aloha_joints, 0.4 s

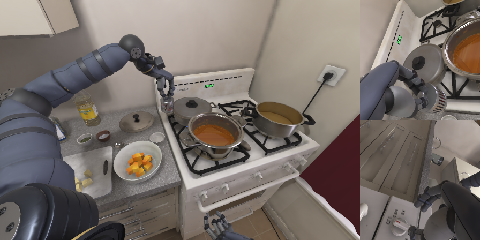R joints 35 39 -92 94 4 32 -45, 362 39 834, 61 77 -18, -75 63 17, 34, tips 15 22 124, 24 72 126, 6 71 125, -10 40 66, -21 39 60. L joints 108 74 -87 103 88 -74 19, 533 371 1194, 0 -1 -100, -98 20 0, 6, tips 15 -40 124, 23 -60 125, 6 -63 125, -10 -43 56, -22 -42 51. Torso joints 750. Base. Head 32 38. Camera 124 46 1474, 67 42 -61, 53 -85 0
[1.890, 1.300, -1.517, 1.799, 1.542, -1.287, 0.329, 0.07, 0.015, -0.040, 0.124, 0.023, -0.060, 0.125, 0.006, -0.063, 0.125, -0.010, -0.043, 0.056, -0.022, -0.042, 0.051, 0.615, 0.688, -1.610, 1.646, 0.070, 0.566, -0.793, 0.36, 0.015, 0.022, 0.124, 0.024, 0.072, 0.126, 0.006, 0.071, 0.125, -0.010, 0.040, 0.066, -0.021, 0.039, 0.060, 0.750, 0.000, 0.000, 0.000, 0.558, 0.662]

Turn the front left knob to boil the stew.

[1.890, 1.300, -1.516, 1.796, 1.542, -1.287, 0.328, 0.00, 0.017, -0.059, 0.116, 0.022, -0.051, 0.122, 0.006, -0.052, 0.121, -0.010, -0.043, 0.056, -0.021, -0.041, 0.051, 0.628, 0.654, -1.610, 1.612, 0.071, 0.565, -0.778, 0.36, 0.015, 0.022, 0.124, 0.023, 0.072, 0.125, 0.006, 0.071, 0.125, -0.010, 0.040, 0.067, -0.021, 0.039, 0.060, 0.750, 0.000, 0.000, 0.000, 0.558, 0.662]
